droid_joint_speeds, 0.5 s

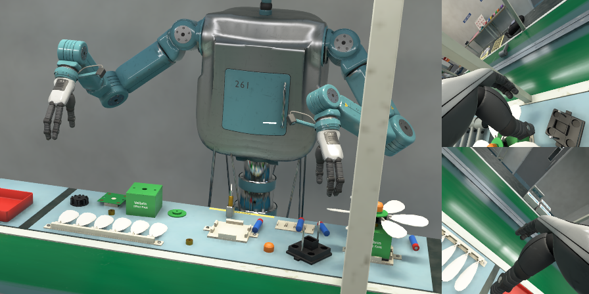R joints 15 49 21 110 52 -91 2, 448 -473 272, 0 0 -100, 100 0 0, 96, tips 15 -12 123, 21 106 124, 4 106 125. L joints 31 37 -33 127 14 -109 66, 447 250 207, 0 -1 -100, -89 -46 1, 66, tips 15 -6 124, 21 -87 126, 4 -87 125. Torso joints 348. Base. Camera 2046 339 810, -93 -21 -31, -24 97 5

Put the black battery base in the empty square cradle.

[0.00, 0.00, 0.00, 0.00, 0.00, 0.00, 0.00, 0.00, 0.000, 0.000, 0.000, 0.000, 0.000, 0.000, 0.000, 0.000, 0.000, 0.45, -0.05, -0.96, -0.46, 0.11, -0.20, 1.41, 0.45, 0.000, -0.004, 0.000, 0.000, 0.004, 0.000, 0.000, 0.005, 0.000, 0.001, 0.000, 0.000, 0.000]
